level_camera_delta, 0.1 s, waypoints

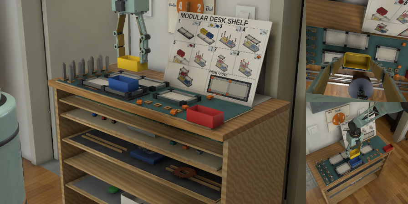R -81 408 1769, 1 100 0, 73 -1 -68, 107. Camera 558, 0 32 95, 100 1 0

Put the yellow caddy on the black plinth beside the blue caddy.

R413505544500501501494
